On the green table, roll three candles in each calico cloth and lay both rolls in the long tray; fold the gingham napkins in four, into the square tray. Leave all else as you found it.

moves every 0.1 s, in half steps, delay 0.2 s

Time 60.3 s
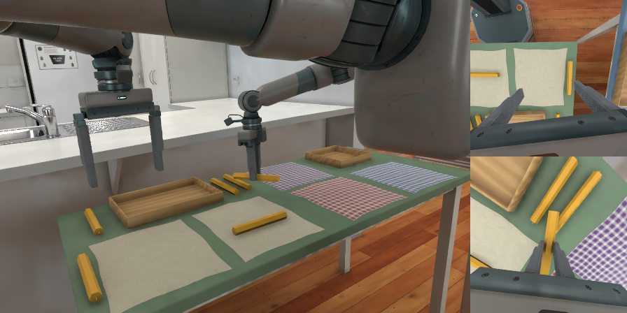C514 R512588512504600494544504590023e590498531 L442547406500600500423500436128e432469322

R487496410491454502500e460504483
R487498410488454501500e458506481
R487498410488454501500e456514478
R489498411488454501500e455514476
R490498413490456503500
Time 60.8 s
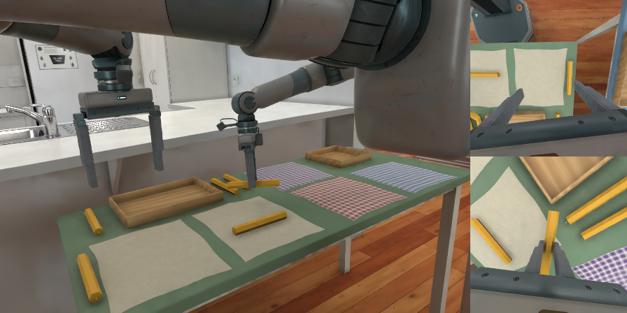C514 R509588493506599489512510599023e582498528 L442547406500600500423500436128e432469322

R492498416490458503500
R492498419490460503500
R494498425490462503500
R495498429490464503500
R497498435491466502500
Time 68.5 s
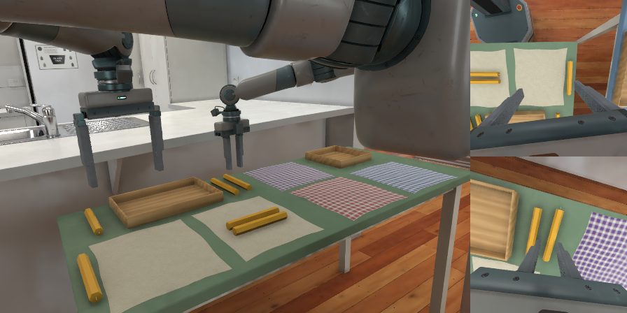C514 R495584536501600498579501562039e577495526 L442547406500600500423500436128e432469322

R506562508503510500500
R504554505
R504540502501504502500
R503526500
R503518500
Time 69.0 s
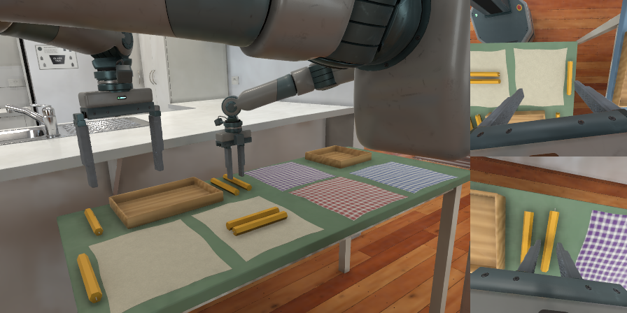C514 R496596538500600500584500555039e576503524 L442547406500600500423500436128e432469322

R503512500
R502508499
hold
hold
hold
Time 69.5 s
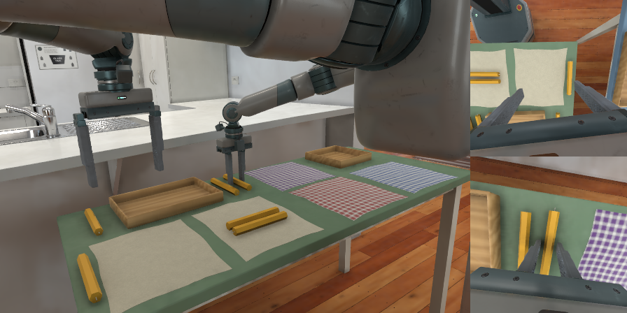C514 R496599538500600500584500554039e576505524 L442547406500600500423500436128e432469322

R504500499500500500494
R504500499500500500487
hold
R503498500500500500494
hold
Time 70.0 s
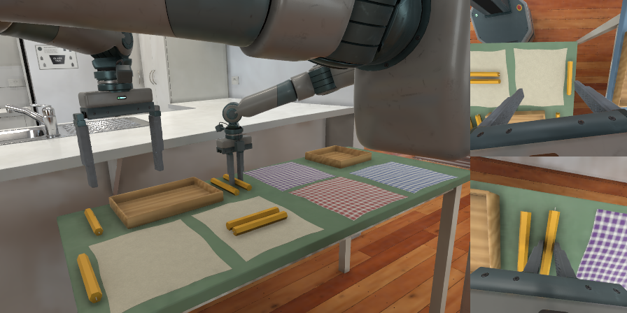C514 R496600538500600500584500554026e576505523 L442547406500600500423500436128e432469322

R502498499500500500495
R503498498
hold
hold
hold
R503486500
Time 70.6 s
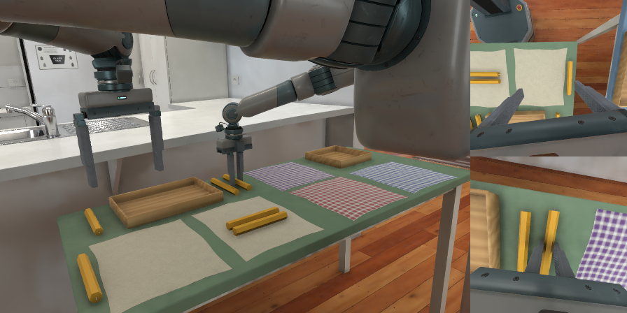C514 R496600538500600500584500554024e576505523 L442547406500600500423500436128e432469322

R503472500497498500500
R503450500498496501500e496470508
R502438499498494501500
R502438499500494500500
R502448499499492498500
R504466495499490498500
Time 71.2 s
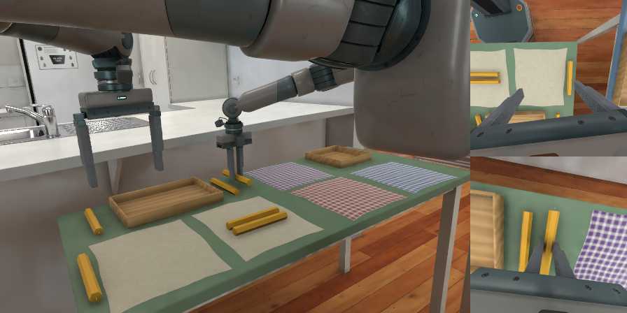C514 R496592538500600500583500556024e577499525 L442547406500600500423500436128e432470322

R503480490500488500500
R507490480500484500500
R507492470500480500500
R511494457500474500500
R511496447500470500500
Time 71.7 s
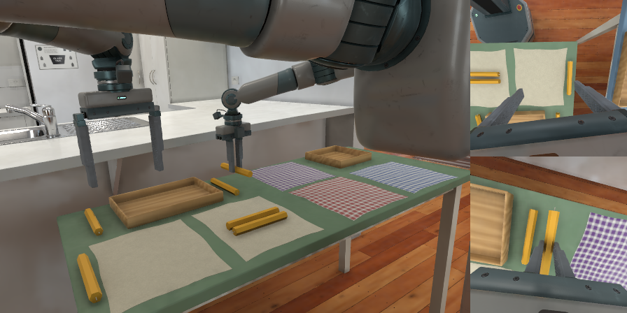C514 R496587537500600500579500562024e578497526 L442547406500600500423500436128e432470322

R513496438498466501500
R515496429498464501500
R516496421498462501500e505490504
R518496414500458500500e501492502
R518494407499456498500e493494498
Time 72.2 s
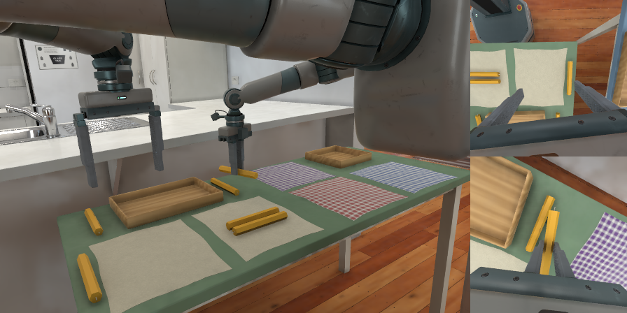C514 R498586525500600500562500579024e581496528 L442547406500600500423500436128e432470322

R518494404499454498500e492498496
R519496401497454500500e492498496
R519496398498452501500e485498494
R521496397498452501500
R519496396500452500500
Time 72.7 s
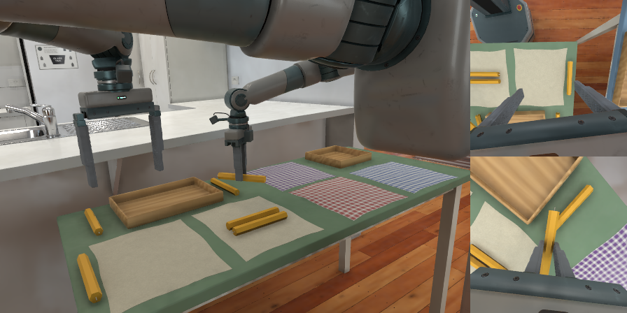C514 R501586505500600500534500594024e580494527 L442547406500600500423500436128e432470322

R519496396500452500500
R519498398499452498500
R519498401499454498500
R519498406497456500500e466500481
R519496408498458501500
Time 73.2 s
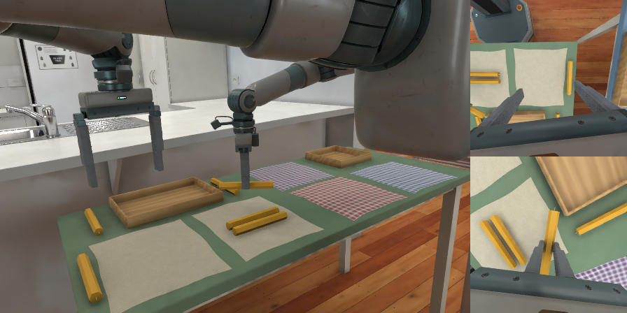C514 R505585484500600500500500600024e575494525 L442547406500600500423500436128e432470322

R518496414498460501500
R516496421500462500500
R515498429500464500500
R513498438500468500500
R512498446500472500500
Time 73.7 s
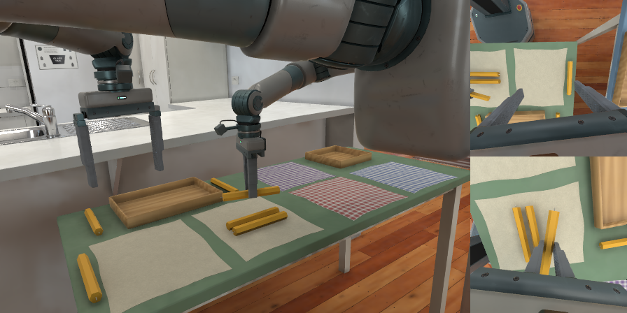C514 R507585468500600499473501596024e569494522 L442547406500600500423500436128e432470322

R511498457500478500500
R509498468500482500500
R508506477498486501500
R505514484498488501500
R506526488500490500500
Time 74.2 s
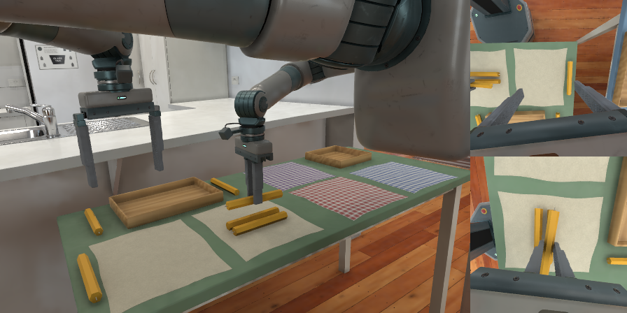C514 R509585457500600500454500589024e564495518 L442547406500600500423500436128e432470322

R504534492500492500500
R504534492500494500500
R504530495
hold
hold
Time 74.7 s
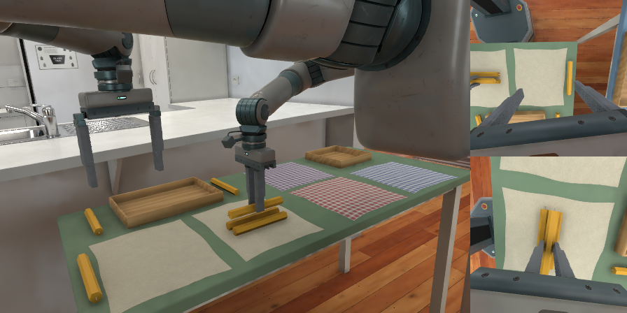C514 R510591454501600499449501586024e563499516 L442547406500600500423500436128e432470322

R502500499
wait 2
R502500499
hold
R503502500
R503504500501498502500e496496498
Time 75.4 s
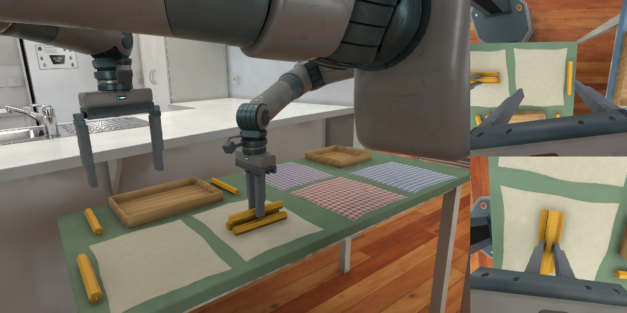C514 R510593454500600499448501586024e563500516 L442547406500600500423500436128e432470322

hold
R502502499
R502502499
R502504499
R503504500
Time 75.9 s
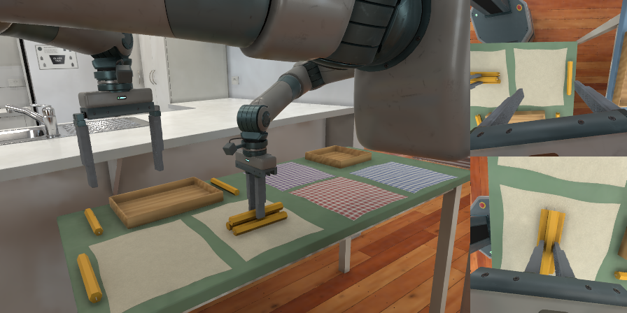C514 R510594454500600500448500585024e562500516 L442547406500600500423500436128e432470322

R503504500
R503504500
R502504499
R502504499
R503498500
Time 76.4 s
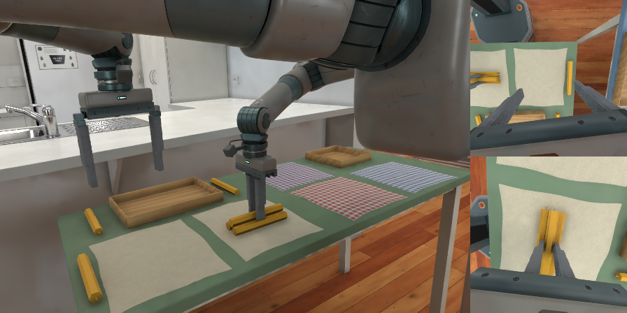C514 R510595454500600500448500585024e562501516 L442547406500600500423500436128e432470322

hold
hold
hold
hold
hold
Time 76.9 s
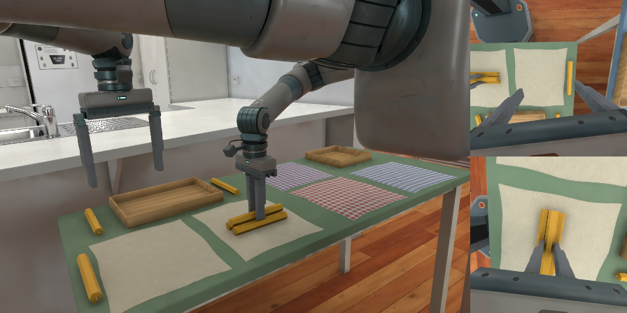C514 R510595454500600500448500585024e562501516 L442547406500600500423500436128e432470322

R502498499500500500510
R502498499500500500504
hold
hold
hold
hold
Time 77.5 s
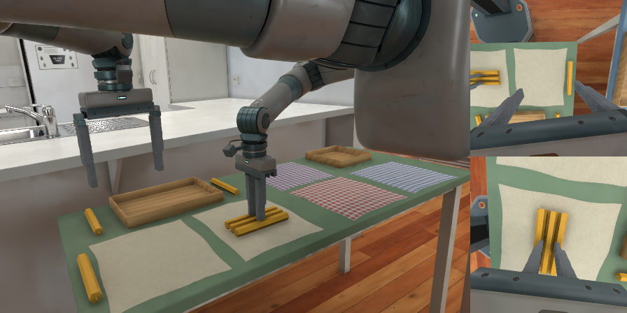C514 R510595454500600500448500585028e562501516 L442547406500600500423500436128e432470322

hold
R503492500 L511504502500508500496
R503484500 L524512505500516500489
R503472500 L542522509500528500500
R503466500501500502503 L556532511500538500492
R503466500 L565538514500546500500
R502470499 L568540514500548500494
R503480498 L565538514500546500500
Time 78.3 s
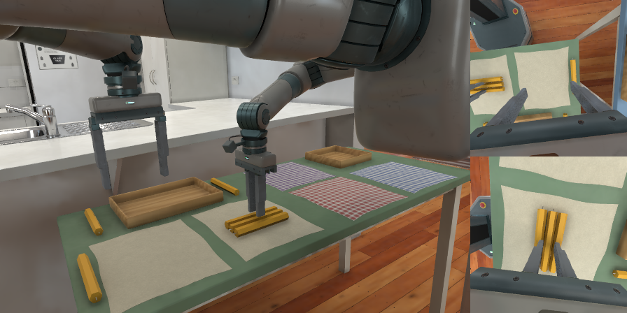C514 R510591454500600500448500585031e562497516 L448551408500600500414500449109e431471327

R506490498 L562534513500544500493
R512496496 L561532515502542499500e490504547
R515498494 L561530515502544499492e490502547
R521498492 L564530512502544499500
R526498488 L565530514500546500493
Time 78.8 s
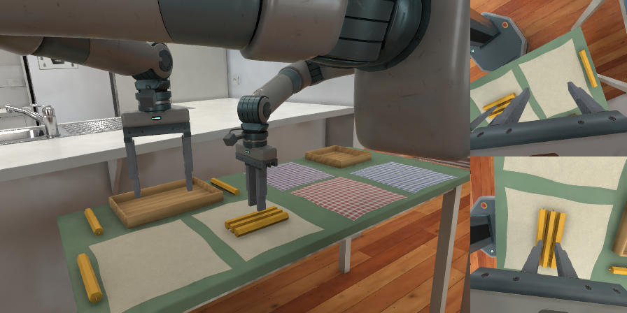C514 R511588454499600500448499585031e562496517 L461559411500600500402500480088e428472336

R530500487 L568530514500548500500
R534500485 L568528514500548500492
R535500484 L568528514500548500500
R537500482500500500503 L568528514500548500492
R540500483 L568528514502548499500
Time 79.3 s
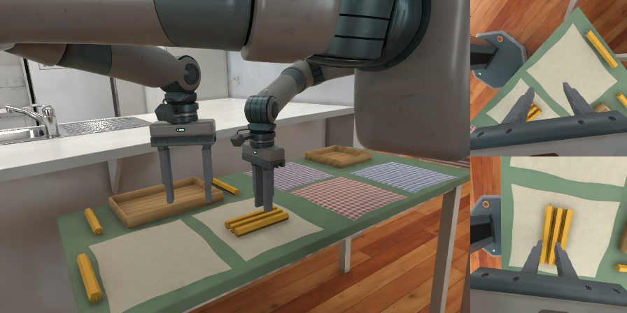C514 R516588451499600500448499585031e564497518 L474566414500600500401500513073e427474350

R541500482 L568530514502548499493e503514580
R543500481 L568528514500548500500
R544502479 L565528514500546500494
R544502479 L564528515500546500500
R543502481 L561530512500544500494
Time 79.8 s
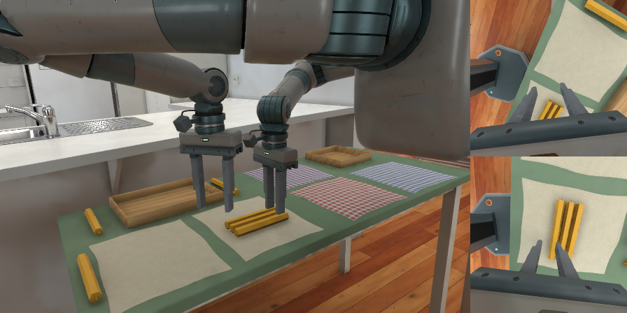C514 R523589448499600500448499585034e565498518 L486572416500600500410500543058e427476363

R541502482e502506499 L558530511500542500500
R541502482499502498500e502504499 L554530512500538500495
R537502482e502506499 L550530510502536499500
R535502484 L547532510502532499496
R534504485500500500500 L542532509502530499500
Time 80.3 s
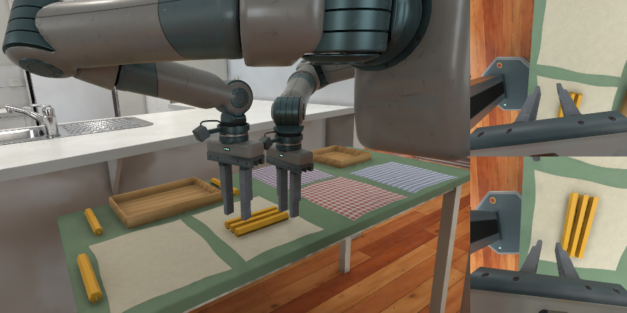C514 R532589444499600500448500585034e565500518 L499579419499600500429500570041e430483383

R532504486 L539532509500526500500
R526504488 L532534506500522500500
R522504489 L526534505500518500497
R517504492 L520534503500512500500
R511506494 L514536502500508500500
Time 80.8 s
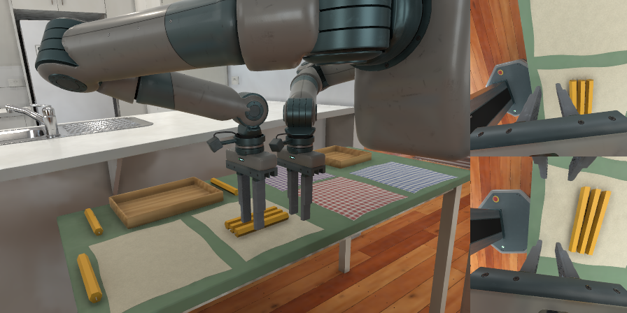C514 R538590441500600500448500586034e566503518 L506586421500600500444500583034e434489393

R508516497 L508540501
R504528499 L506544501
R504538499 L504544499
R503542500 L502540499e507528502
R502534499 L502532499
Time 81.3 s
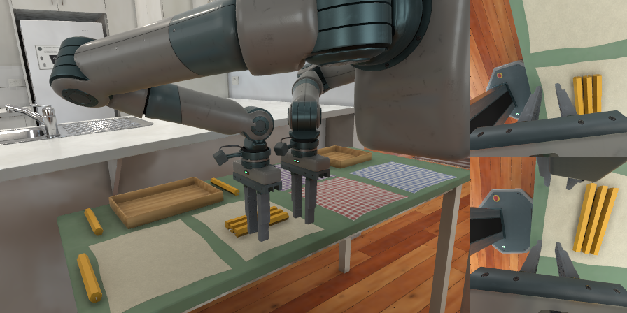C514 R539594440500600500448500586034e566506517 L509594422500600499448500585034e435497395

R502524499 L502522499
R502514499 L502514499
R502508499
R502504499
L503500500
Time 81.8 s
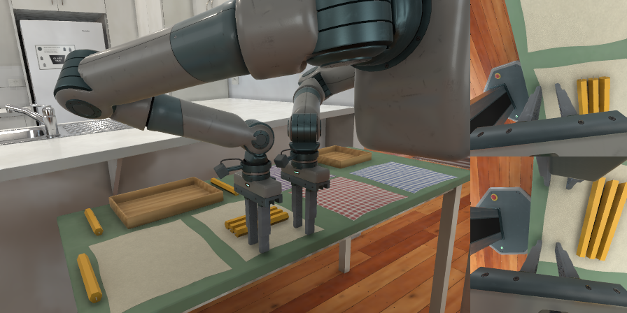C514 R540600440500600500448500586034e567510517 L509600422500600500448500585034e436500395

hold
hold
hold
hold
L503498498
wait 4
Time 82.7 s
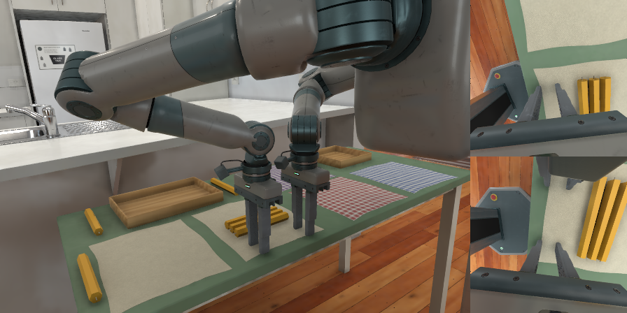C514 R540600440500600500448500586034e567510517 L509600421500600500448500585034e436500395

R502500499
R502502499 L503502500
R502504499 L503504500
R503506500 L502504499
L502506499
L502504499
R502504499
R502504499500500500495 L502504499500500500494
hold
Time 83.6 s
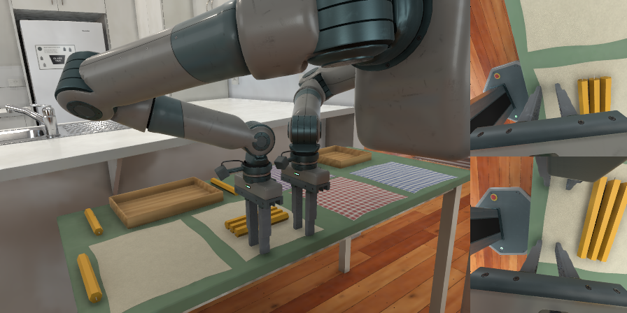C514 R540600440500600500448500586033e567510517 L509600421500600500448500585034e436500395

L502502499
R501502502
R501502502500500500496 L502502499500500500497
hold
R503504500500502500496 L502504499500500500496
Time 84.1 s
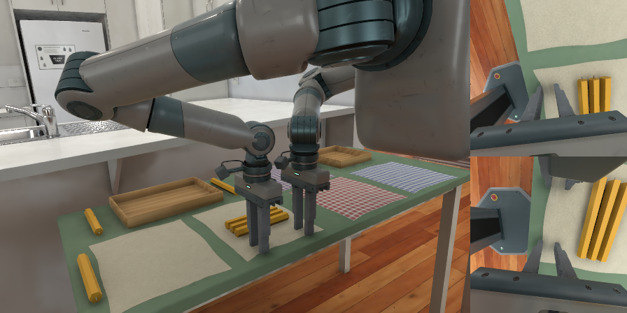C514 R540600440500600500448500585029e567511517 L509600422500600500448500585028e436500395

hold
R503504500502500499496 L502502499500500500495
hold
R503504500500500500496 L502502499500500500497
L502504499
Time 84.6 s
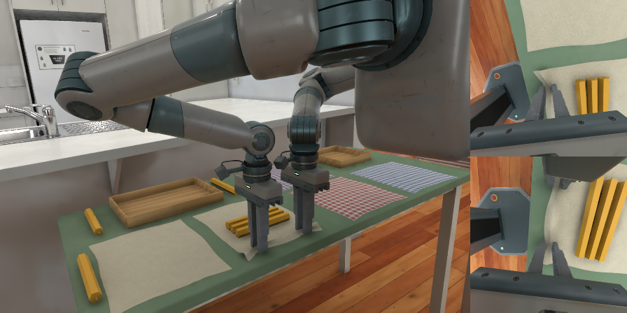C514 R539600440500600500448500586018e567510517 L509600422500600500448500586017e436500395

R503504500501500502496 L502504499500500500495
hold
R503504500500500500497 L502502499500500500497
hold
R502504499500500500497 L502504499
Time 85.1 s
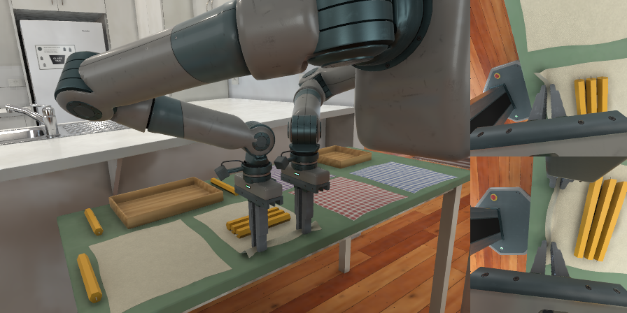C514 R539600440500600500448499586007e567511517 L509600422500600500448500586005e436500395

hold
L502502499500500500495
hold
hold
L502504499
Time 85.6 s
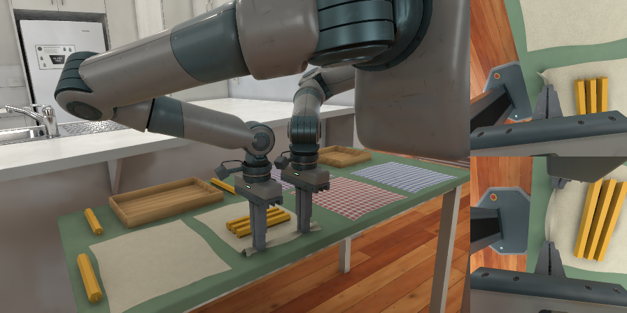C514 R539600440500600500448500586002e567511517 L509600422500600500448500586002e436500395

hold
hold
hold
L502502499
hold
hold
L502504499
hold
R503502500
hold
R502504499 L502502499
hold
hold
L502504499
hold
hold
hold
L502502499
hold
L502504499
hold
hold
L502502499
hold
L502504499
hold
hold
L502502499
hold
L502504499
hold
hold
L502502499
hold
L502504499
hold
hold
L502502499
hold
L502504499
hold
hold
hold
L502502499
hold
hold
L502504499
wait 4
L502502499
hold
hold
R503496500499500498500 L500494500497500500500
R501486502495500496500 L498486501496500498500
R498474504491500494500 L498474504492500496500
R498464507487500492500 L496464505488500494500
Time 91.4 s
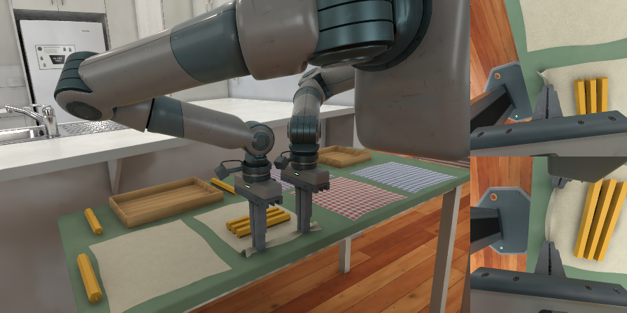C514 R539600440501600499448501586002e567510517 L509600422501600499448501586002e436500395

R496460511483500490500 L493460510483500490500
R492460516479500488500 L491458514479500488500
R488460521476500485500 L488460521475500486500
R486462525474502485500 L486462525474500485500
R485466526474502485500 L486466528474500485500
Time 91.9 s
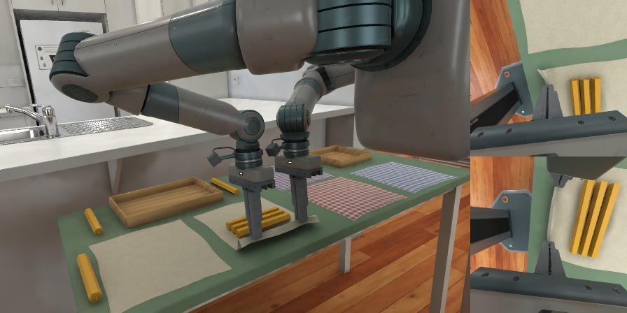C514 R538593443507599489449513585002e571505521 L507593424506599489449513585002e435492395

R485470526475500486500 L487470530476500485500
R485476526475500486500 L486474528476500485500
R485480526478500487500 L486478528478500487500
R483484528478500487500 L486484528478498487500
R483488528478500487500 L486488528478498487500
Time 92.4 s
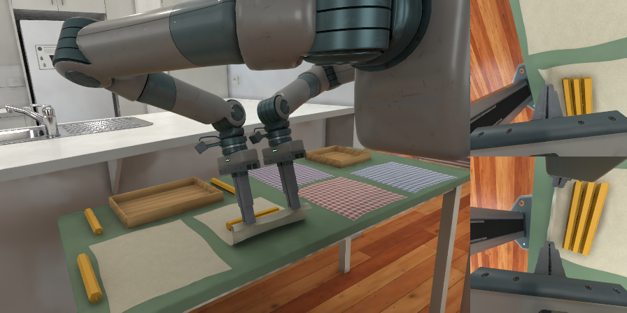C514 R534587449518594470452535580002e580501526 L503587430517594470452535580002e436486399

R484494529478500487500 L486494528479500486500
R484498529479500488500 L484496529479500486500e518516534
R485502526479500488500 L484502529479500488500e520520537
R483504528479500488500 L484506529479500488500
R483508528480500487500 L484508529480500490500
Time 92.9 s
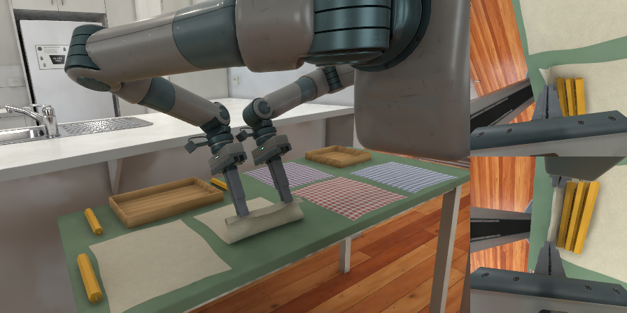C514 R531586455527586456456552573002e583505527 L500586436527586456456552573002e439489404

R483512530480500487500e486526485 L483510530482500489500
R480518533482500489500 L480518533482500489500
R479524538482500489500 L478524537482500489500
R481528534483500490500 L479528536483500490500
R484526529487500492500 L484526529487500492500
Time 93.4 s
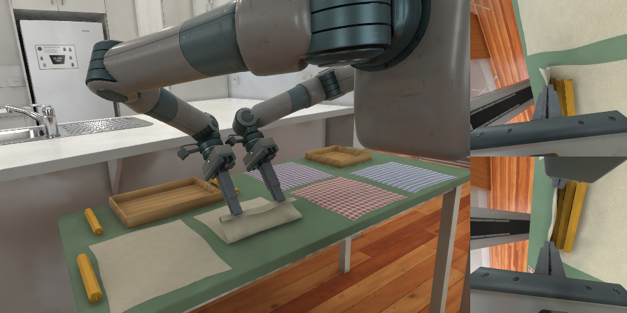C514 R527589462534576444461565565002e581511524 L496589443533576444461565565002e444496412

R490518517 L490518517
L496508508
hold
R502500499500500500500
hold
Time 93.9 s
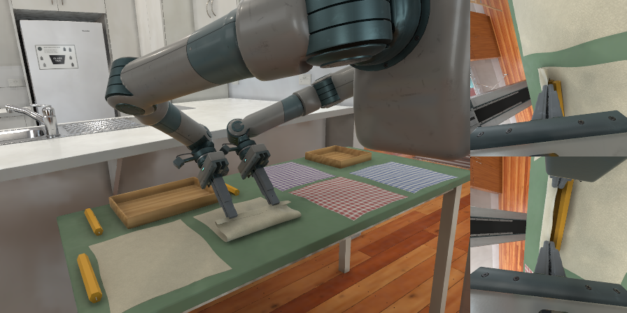C514 R524592466537571440463571561002e578515522 L493592447536571440463570561002e448502417

hold
hold
L502498499499500498500
hold
R502498499500500500505 L502498499500500500510
R502496499 L500498497500500500505
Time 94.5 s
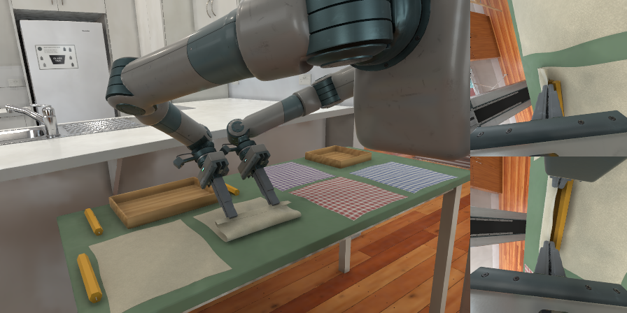C514 R524592466537571440463571561002e578515521 L493592447536571439463571561002e449502417

R502494496500500500507 L502496496500500500509
R504492495 L502494493
R504490492500500500507 L504490492500500500510
R504490492 L504490492
R502488493500502500508 L505490494499500498507
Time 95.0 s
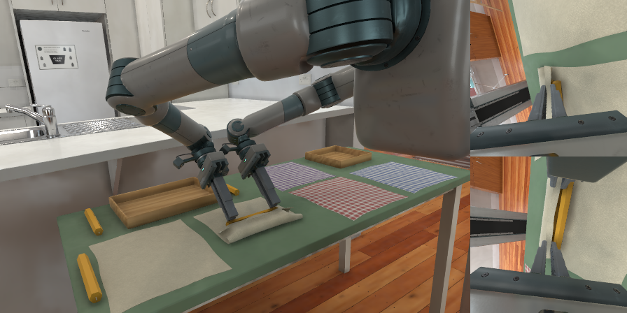C514 R524592465537571439463571561018e579515522 L493592447536571439463571560018e448501416

R504488495 L504490495
R502488496500500500507 L504490495500500500507
R503490498 L504488495500500500500
R503490498500500500503 L502488496500500500504
R503488498 L503488498
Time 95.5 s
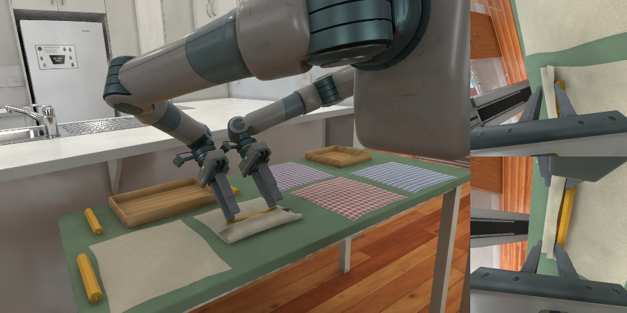C514 R525590464536571439464571561033e579514522 L494590446537570439464571560032e447501415

R502486499 L502488499
R500484503501500502500 L500484503501500502500
R496482508 L496482508504500502500
R491480514504500502500 L491478514505500504500e502480509
R489478518507500502500 L489478518505500504500
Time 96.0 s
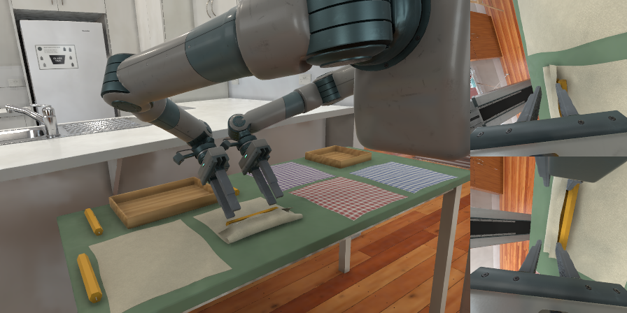C514 R525587464536571439464571561036e580513523 L494588446537571439464571560036e447499415

R489482518508500504500e492476503 L489480518505500504500
R492484516e491482502 L491484514
Re493488500 L494490509504500502500
hold
hold
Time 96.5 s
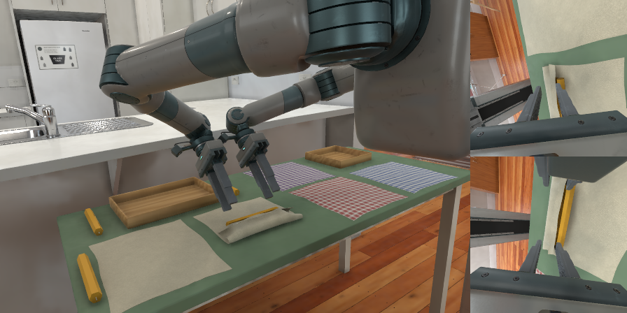C514 R523584468535574442462567564036e579509524 L492584449535573442462568563036e447495416

hold
R504498495505500504504 L505498494504500502503
R508500487509500506513 L509500488509500506513
R515502476517500510500 L513502478517500510500
R520504467524500515512 L519502468524500515512
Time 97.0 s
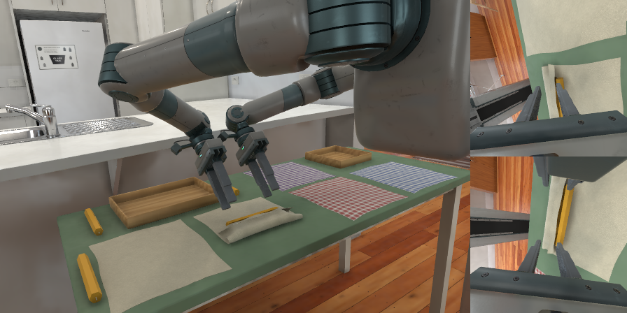C514 R523584468534576444461565565049e579508525 L492584449534575444461566565049e446494415

R525504459532500519500 L526504458532500519500
R530506453537500522513 L530504453537500522512e466452448
R532506449539500526500 L533506448540500523500e469452448
R533508448539500526509e486458501 L533506448542500523510e473460450
R532508449539498526500 L533508448540500523500
